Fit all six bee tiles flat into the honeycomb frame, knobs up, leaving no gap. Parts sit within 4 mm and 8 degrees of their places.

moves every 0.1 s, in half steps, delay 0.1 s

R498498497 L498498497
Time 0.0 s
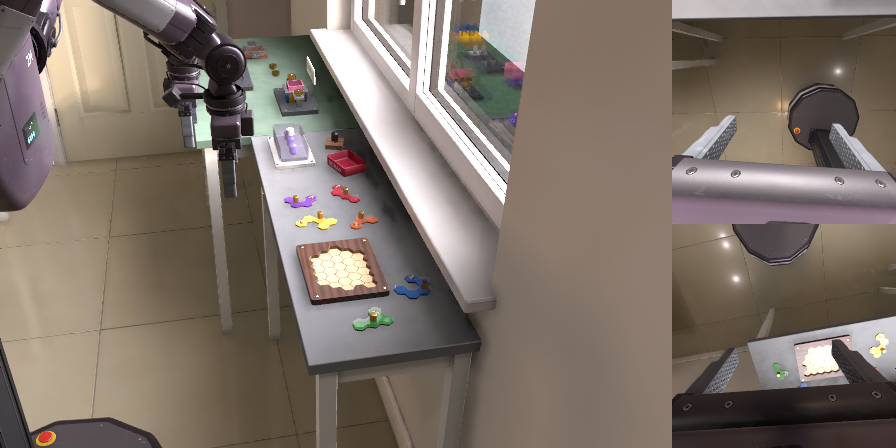C533 R453652527500600500490500600110e410542471 L422666602500600500510500400110e363572640

B501502500
B505508502
B510515504
B515523505
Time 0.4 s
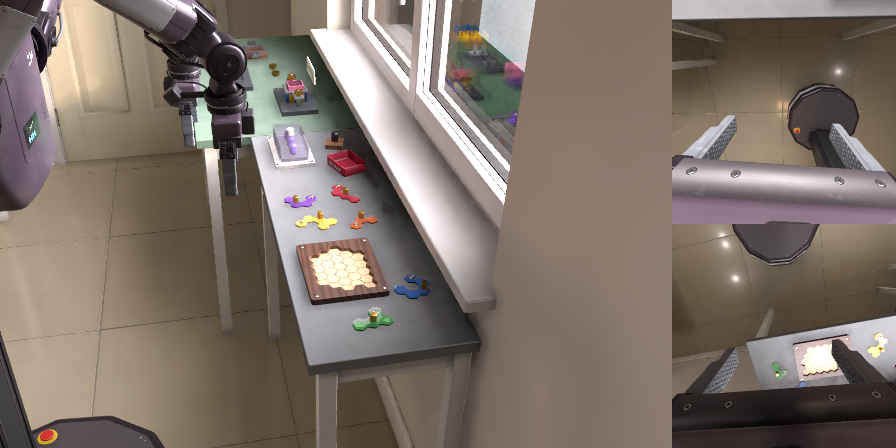C533 R453651529500600500490500599110e411542473 L422666604500600500510500401110e363572641

R502502506 B519530507
B523537508
L498500504 B526542510
B529547510
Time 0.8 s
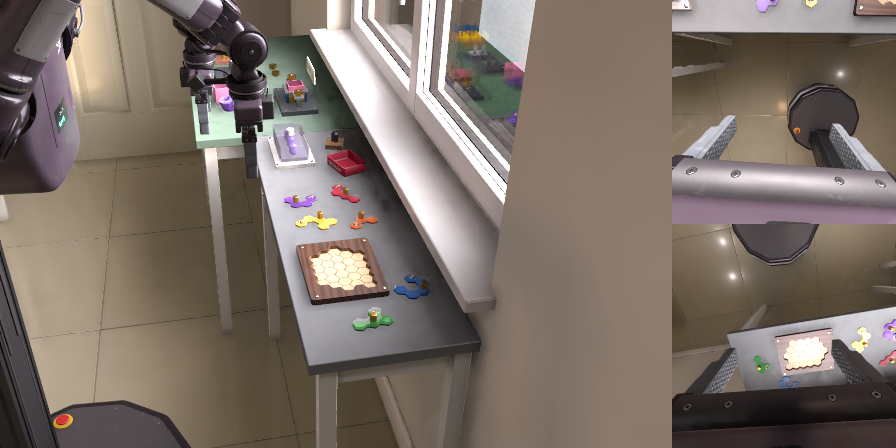C533 R461652547500600500488500599110e419542488 L428666621500600500512500401110e368572655

B532551511
B534554512
B535556513
B535556513
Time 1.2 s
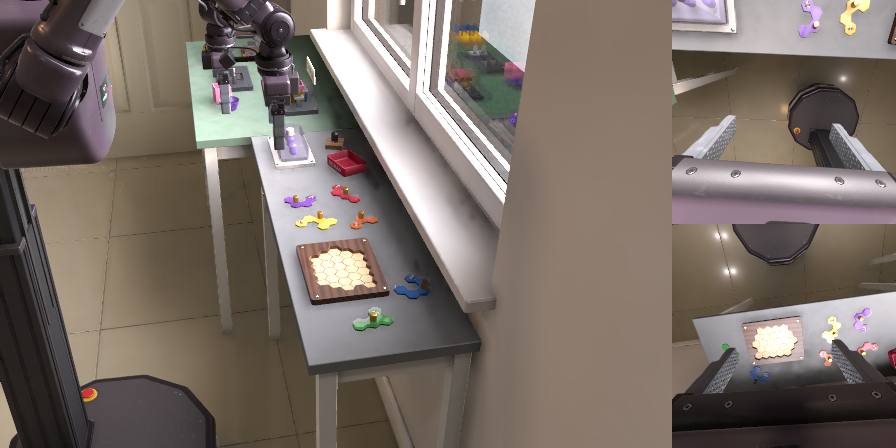C533 R472652576500600500484500599110e431542514 L436666649500600500516500401110e374572679

B535556513
B534556513
B533554512
B532550511
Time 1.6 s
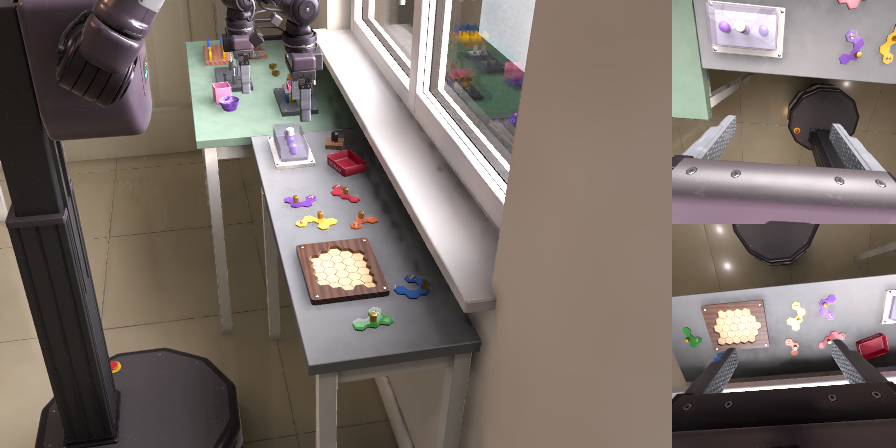C533 R482652607500600500480500598110e443542543 L443667679500600500520500402110e380572707

B529546511
B526541510
B523536508
B519529506
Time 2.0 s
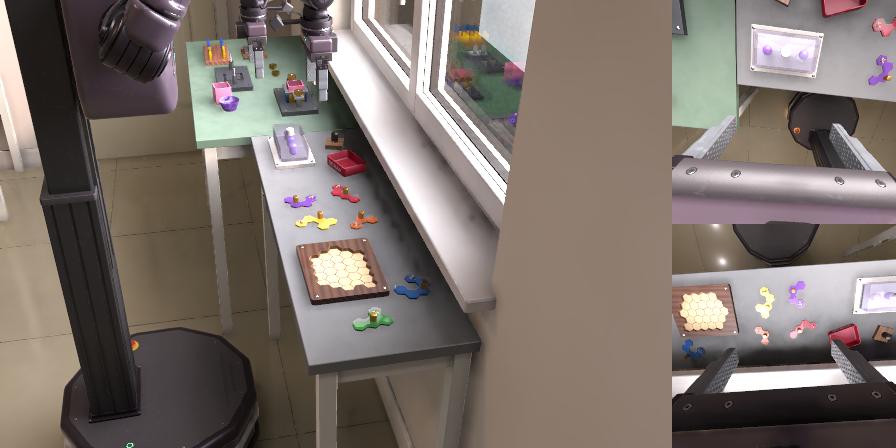C533 R489652633500600500477500597110e453542569 L448667703500600499523500403110e384572730

B514522505
B509515504
B504508502
hold
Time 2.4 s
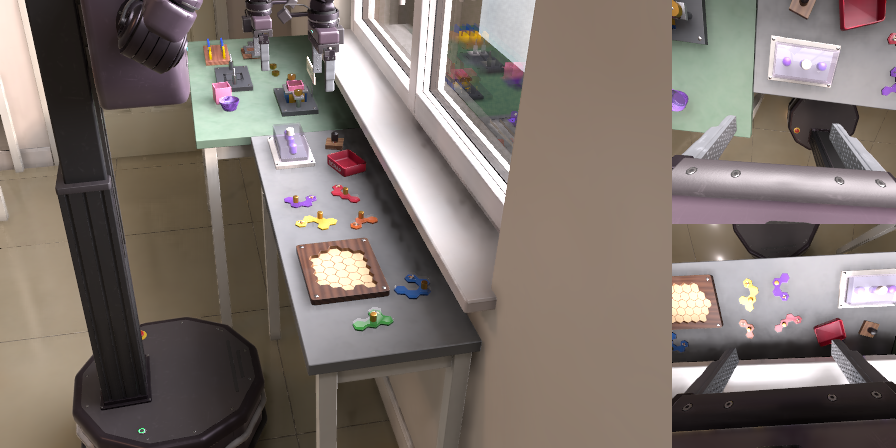C533 R492652644500600500476500597110e458542581 L450667714500600499524500403110e386572742

hold
hold
hold
hold
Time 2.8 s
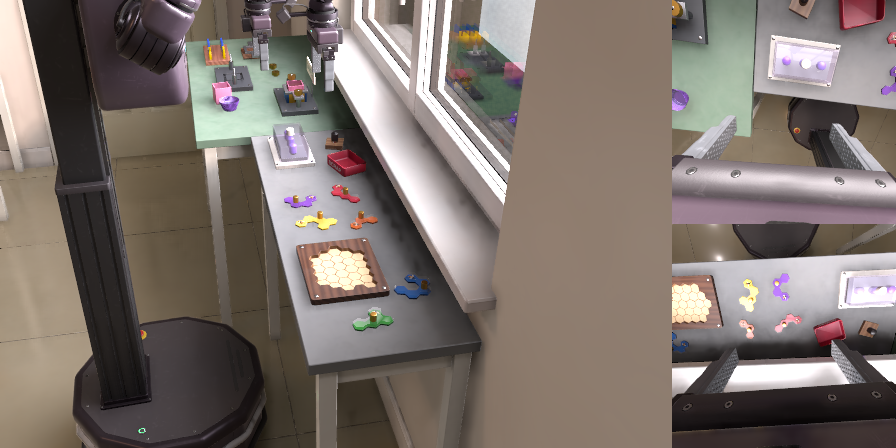C533 R492652643500600500476500597110e458542582 L450666713500600500524500403110e386572742

hold
hold
hold
hold
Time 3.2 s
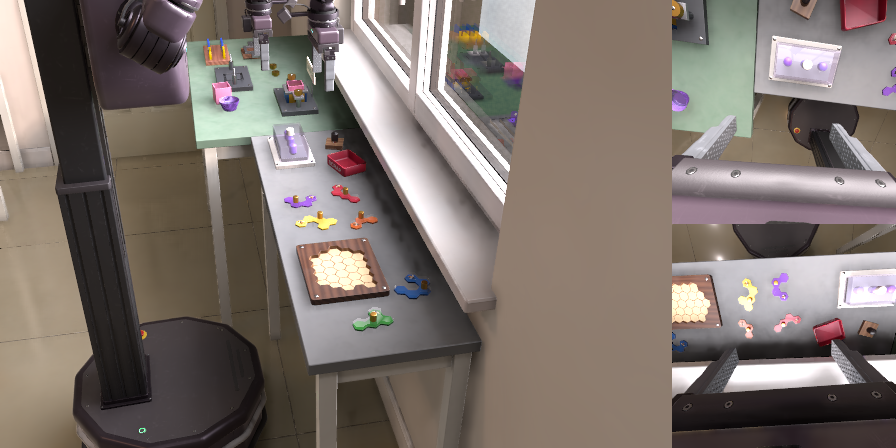C533 R492652644500600500476500597110e458542582 L450667714500600500524500403110e386572742

R498500497500500500460
R498510497500504500460
R495524496500508500460
R488548491502518499500
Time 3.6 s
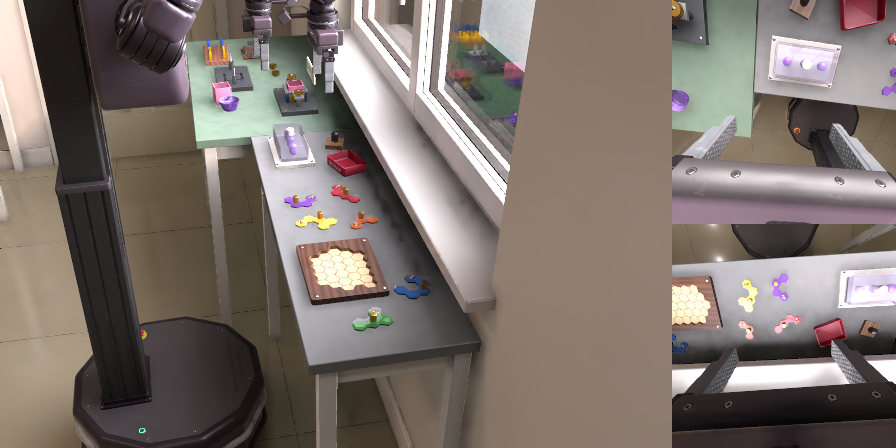C533 R492654644500600500478500597110e458543583 L450666714500600500524500403110e386572742

R482572489502528499500
R477584485500534500460
R474586485500536500460
R471586484500536500462
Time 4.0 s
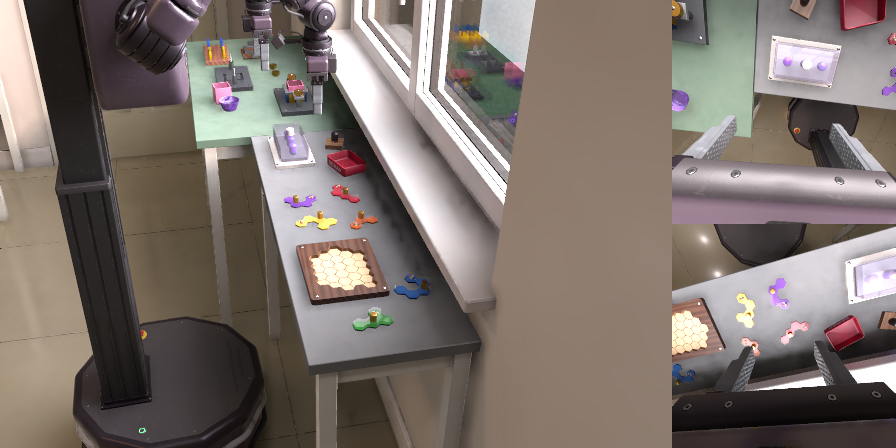C533 R488670642500600500499500600070e465549584 L450666714500600500524500403110e386572742

R470586483500536500500e554566502
R471586484502538499500e564584493
R473586483502538499500e562592489
R474584482500536500500e548588494
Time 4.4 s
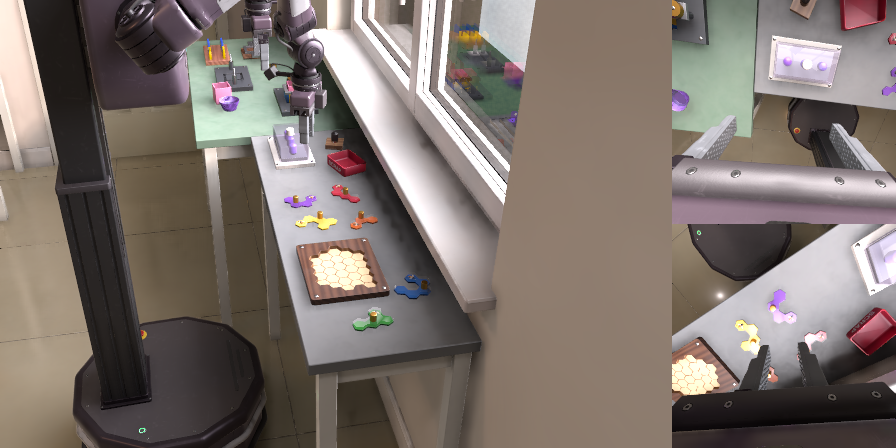C533 R482689639500600500528500596032e477563585 L450666714500600500524500403110e386572742

R473582483500536500500e532580506
R475574486500534500500e524572505
R477558489502530499500e522572493
R486532491502522499500e514548492
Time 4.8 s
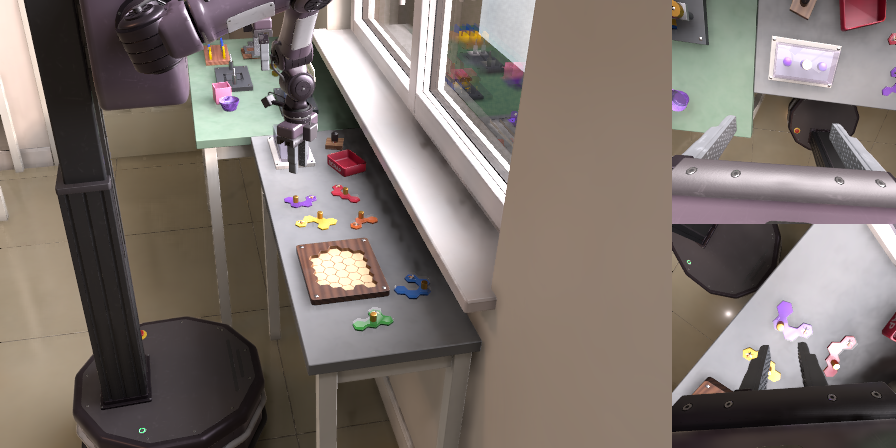C533 R476707636499600500552500585032e485581585 L450666714500600500524500403110e386572742

R494512495500514500500e506522495
hold
hold
hold
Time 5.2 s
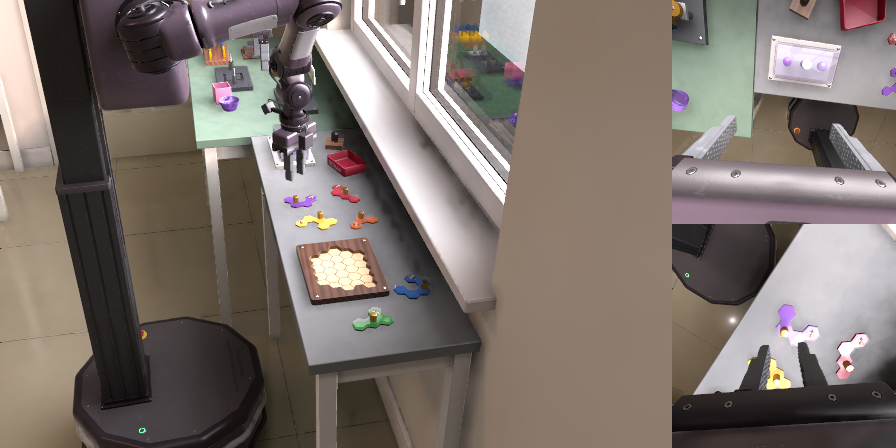C533 R475710635500600500560500580032e487587583 L450666714500600500524500403110e386572742

R498498497
R498500497 L498500497
R498510497e500512503 L498508497e504508499
R499524498e500528503 L499524498e504524499
R499536498e500538500 L499536498e504536499
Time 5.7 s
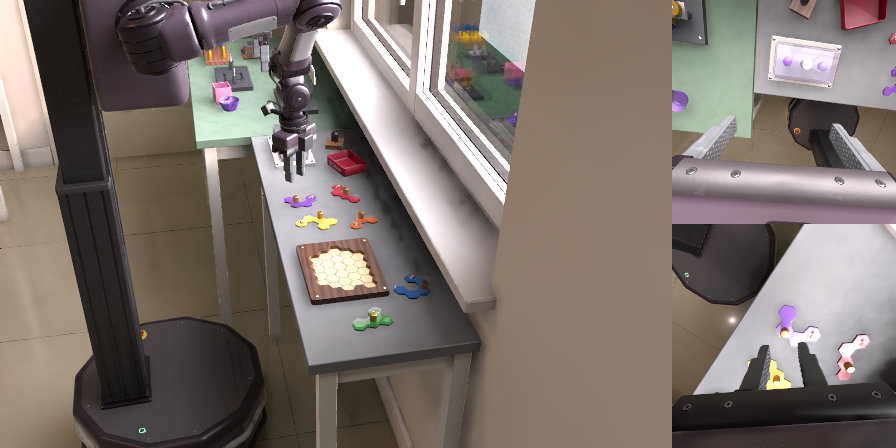C533 R475712635500600500559500580032e487588583 L450668714500600500524500403110e386573742

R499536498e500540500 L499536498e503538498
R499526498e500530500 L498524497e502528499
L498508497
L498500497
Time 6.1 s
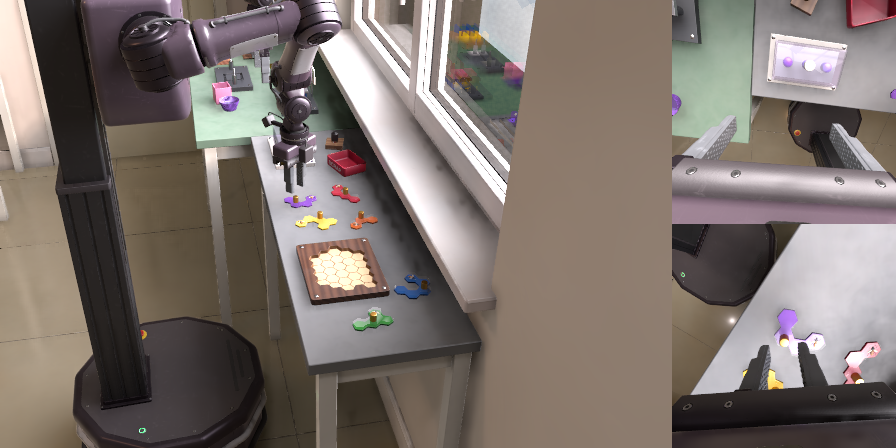C533 R475718635499600500559500580032e487596583 L450675714500600500524500403110e386581742

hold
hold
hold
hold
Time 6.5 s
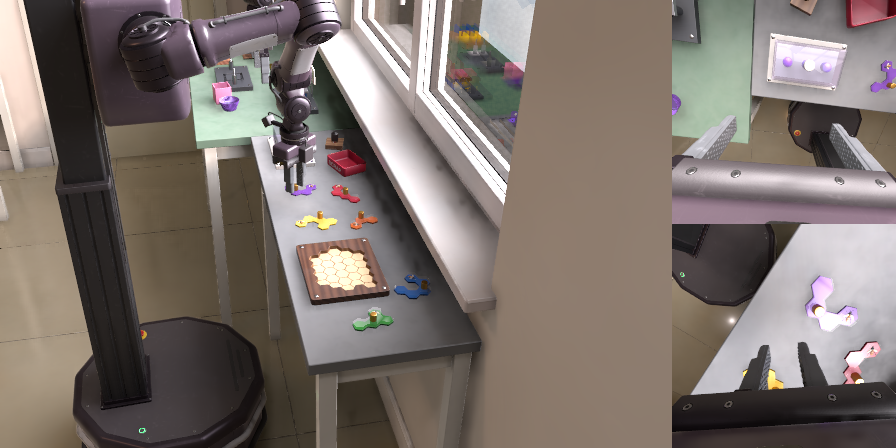C533 R475718635500600500559500580032e487596583 L450675714500600500524500403110e386581742

R498500504502502499500
R498500514502504499500
R497500537500508500500
R496504558500510500500
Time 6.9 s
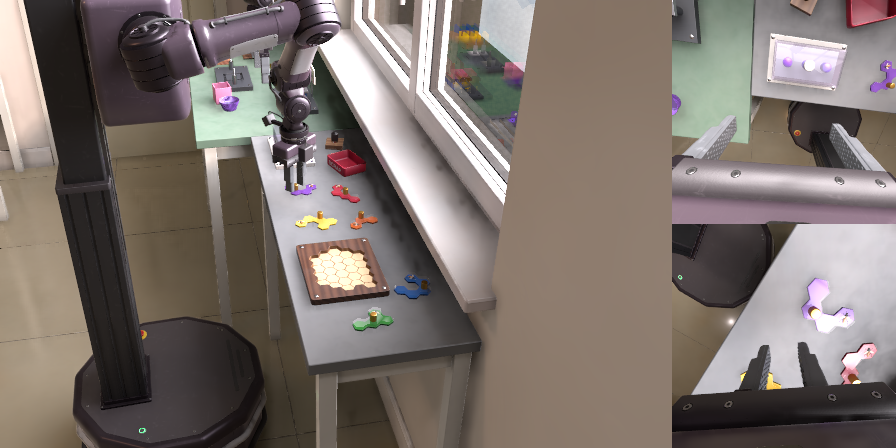C533 R475719638500600500561500579032e487596584 L450675714500600500524500403110e386581742

R496516558499512498500
R496526548499510498500
R497530527502506499500e493544525
R499530508502502499468e502544503
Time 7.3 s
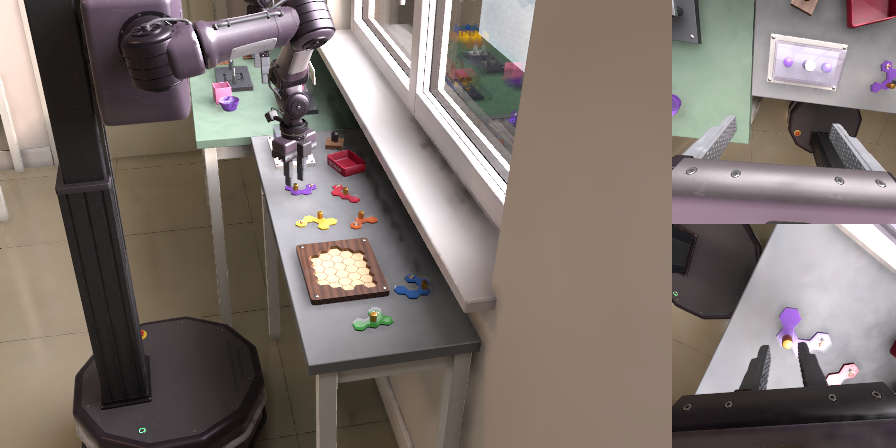C533 R474723650500600499567500574032e484602594 L450675714500600500524500403110e386581742

R499522498e503534498
R500512497e501514502
hold
hold
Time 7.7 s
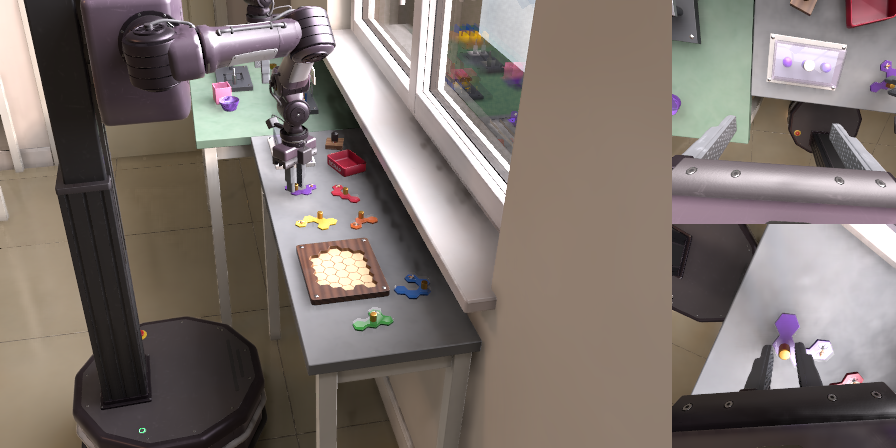C533 R475727650501600500567500574018e484609594 L450675713500600500524500403110e387581742

hold
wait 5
R498498497
hold
R498498497
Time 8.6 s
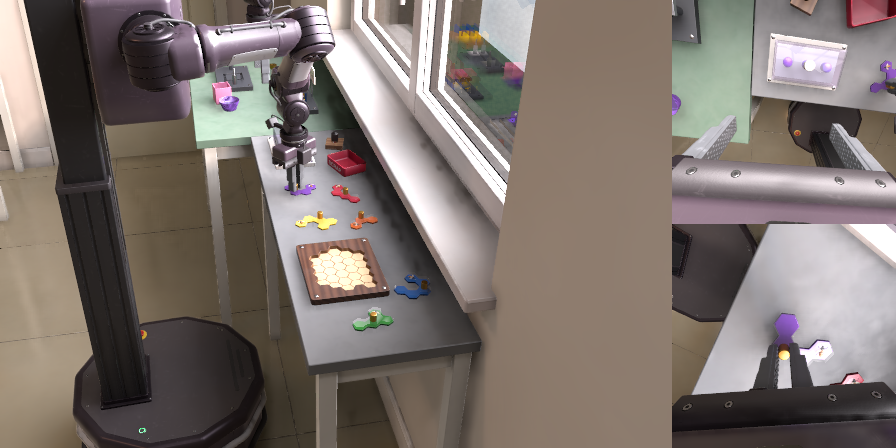C533 R474727650501600500567500574012e484609595 L450675714500600500524500403110e387581742

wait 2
R499490498
R499482498
R498470497
R499460496
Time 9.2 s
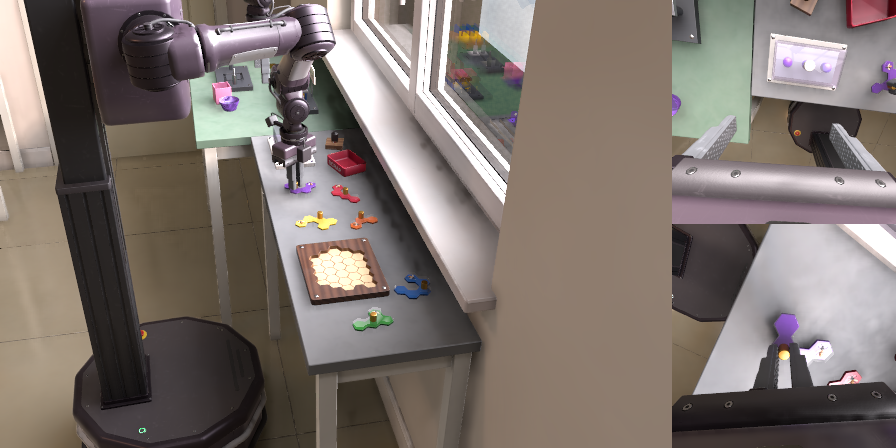C533 R474725650501600500567500574012e485607594 L450675714500600500524500403110e387581742

R500458490501506502500
R503466480500512500500
R505476466500518500500
R506484451500524500500
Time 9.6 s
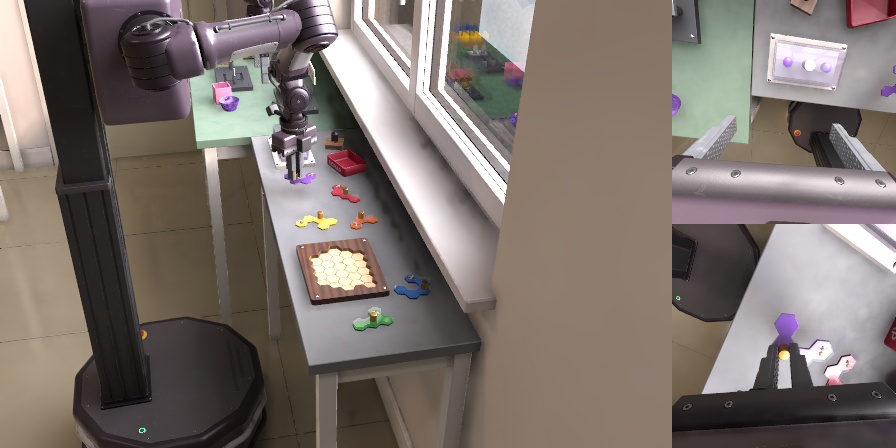C533 R475717648501600500571500571012e486602590 L450675714500600500524500403110e387581742

R510492433500530500500
R513498421500536500500
R514500415500538500500
R515500412500538500500
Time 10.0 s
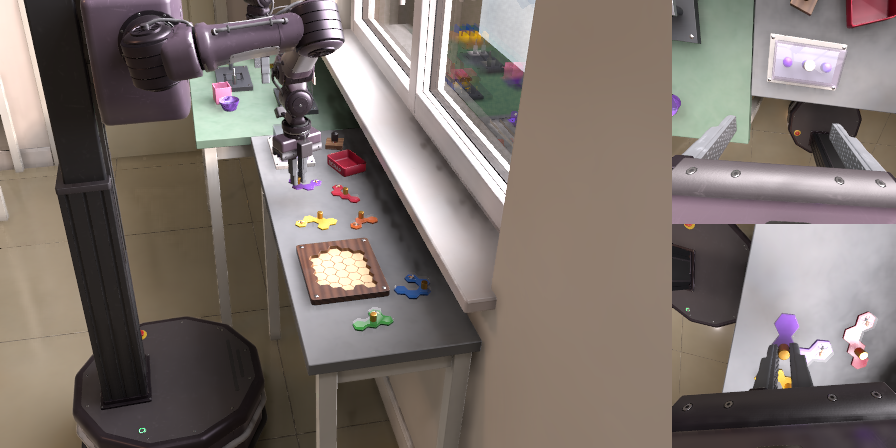C533 R477715635500600500585500553012e489601577 L450675714500600500524500403110e387581742

R514498411500538500500
R514498411500536500500e498514402
R516500411500538500500e491516397
R516500411500538500500e482524399
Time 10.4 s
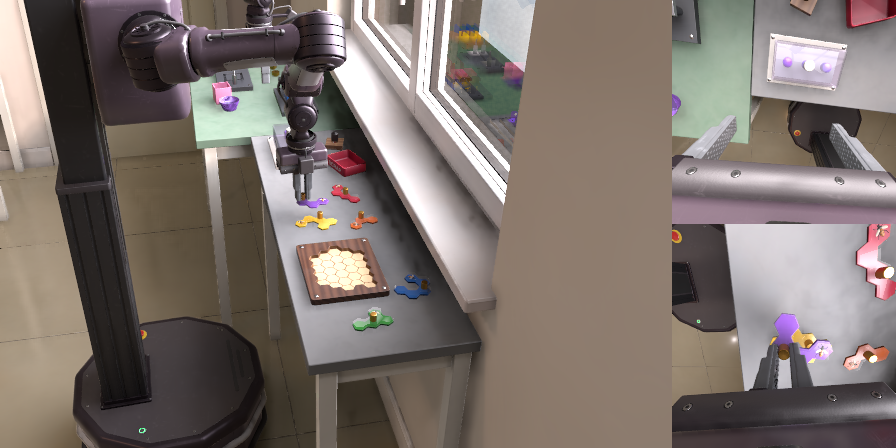C533 R481715616501600500596499527012e490602556 L450675714500600500524500403110e386581742

R515500409500538500500e474522397
R514500411500538500500e467514405
R515498412500536500500e458520406
R515500412500536500500e452518411
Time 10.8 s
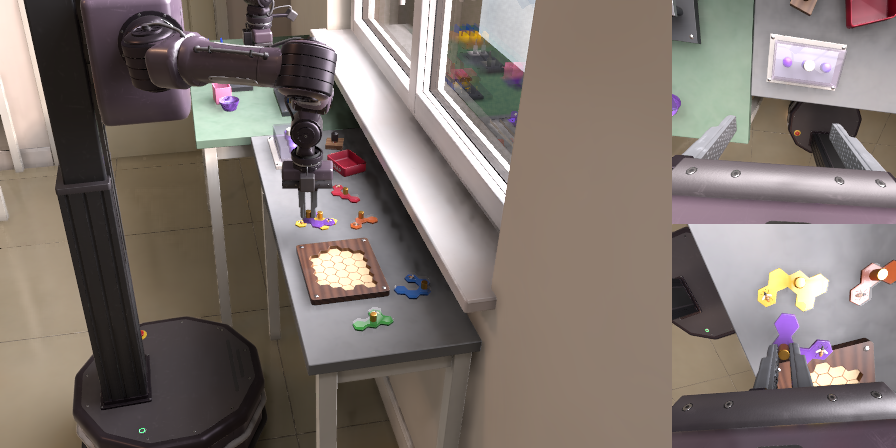C533 R484715596500600501600500497012e484605534 L450675714500600500524500403110e386581742

R515500409500538500500e447512418
R515498412500538500500e442518421
R514500415500538500500e442516431
R514502418499536498500
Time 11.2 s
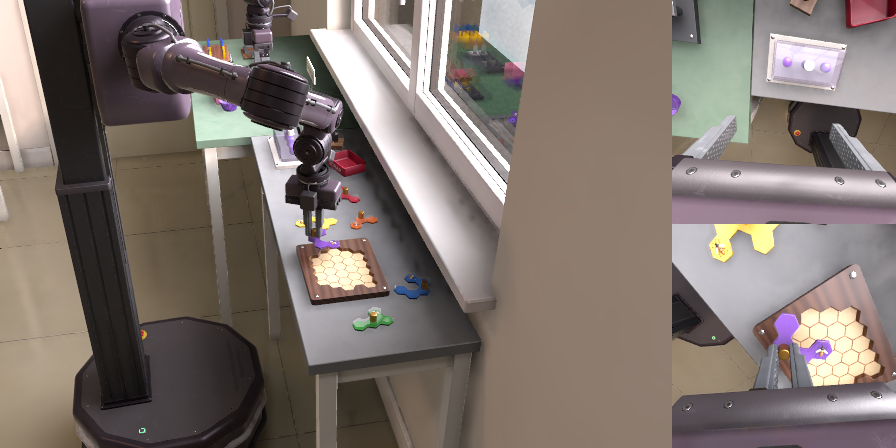C533 R488715577500600501595500469012e472609514 L450675713500600500524500403110e386581742

R512500429499534498500
R510502443500530500500
R506508464500520500500
R503510480498510501500
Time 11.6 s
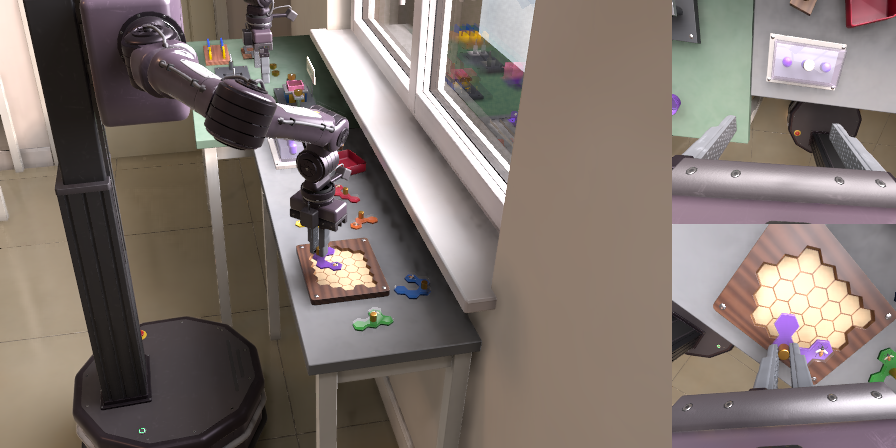C533 R491716561501600501584500446012e460611503 L450675713500600500524500403110e386581742

R500506493498504501500
hold
hold
hold
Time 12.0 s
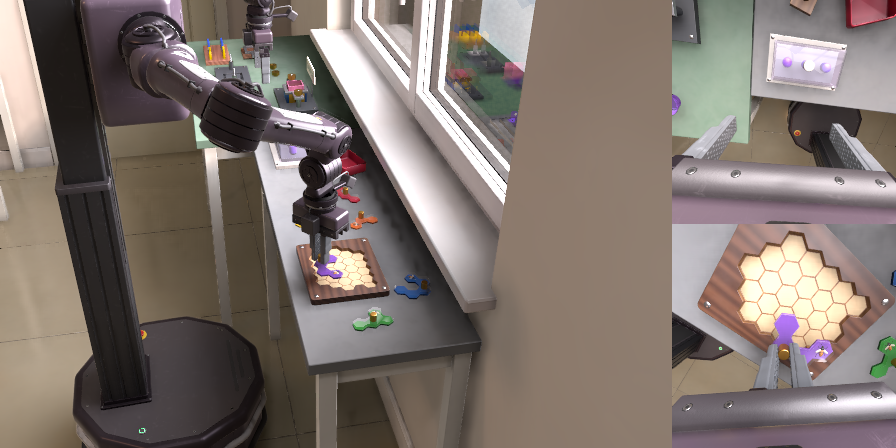C533 R491718558500600500581500442012e459611503 L450675713500600500524500403110e386581742

hold
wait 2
R500498503
hold
hold
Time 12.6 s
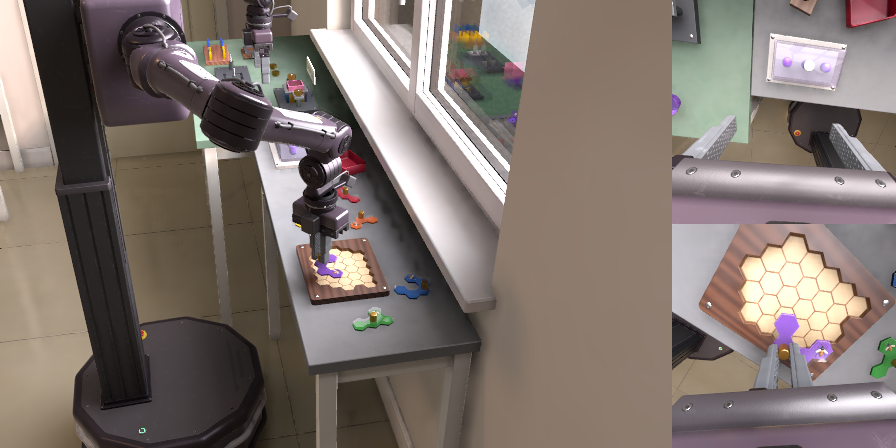C533 R491718559500600500581500442012e460611503 L450675713500600500524500403110e386581742

hold
R497508500
R496516501
R496518501
